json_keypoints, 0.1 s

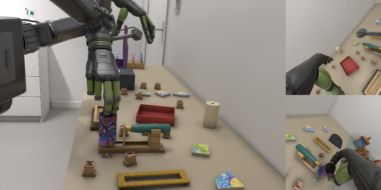R 425 -19 120, 1 0 -100, 45 -89 0, 35, tips 15 22 124, 24 72 125, 7 72 125, -10 41 66, -22 40 59. L 414 253 261, 0 0 -100, -100 0 0, 96, tips 15 12 123, 21 -106 124, 4 -106 125, -13 -107 122, -28 -104 102. Base. Camera 615 -640 358, -16 94 -30, 98 19 6
{"right": {"points": [423.7, -19.1, 240.2, 412.5, 5.9, 120.1, 437.1, -43.2, 120.2], "thumb": [15.3, 21.8, 124.4], "index": [23.8, 71.5, 125.0], "middle": [6.6, 71.8, 125.4], "ring": [-10.2, 40.6, 66.4], "little": [-21.8, 39.5, 59.0]}, "left": {"points": [414.5, 253.6, 381.1, 356.1, 253.4, 261.4, 472.1, 253.6, 260.9], "thumb": [15.0, 12.0, 123.1], "index": [21.1, -105.7, 124.2], "middle": [4.0, -106.2, 125.3], "ring": [-12.6, -106.9, 121.5], "little": [-28.2, -104.4, 102.2]}, "base": [0.0, 0.0, 0.000]}

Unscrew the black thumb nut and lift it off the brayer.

{"right": {"points": [424.3, -20.0, 238.1, 425.2, 7.9, 118.2, 425.3, -47.3, 118.0], "thumb": [15.4, 21.5, 124.4], "index": [23.8, 71.8, 125.0], "middle": [6.7, 71.7, 125.4], "ring": [-10.2, 40.6, 66.5], "little": [-21.8, 39.7, 59.0]}, "left": {"points": [414.6, 253.4, 381.2, 356.3, 253.2, 261.4, 472.3, 253.3, 261.1]}, "base": [-0.1, 0.1, 0.000]}
